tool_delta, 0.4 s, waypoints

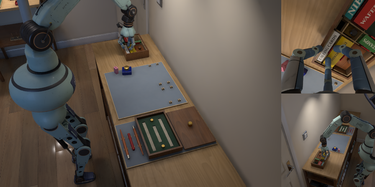R -115 883 1430, -10 99 0, 95 10 28, 33, tips 0 -25 147, 21 12 147, -21 12 146. Base. Camera 952, -2 67 74, 100 3 0

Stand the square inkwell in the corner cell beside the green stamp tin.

R500499493500500500506t500497500i503502500m498502501
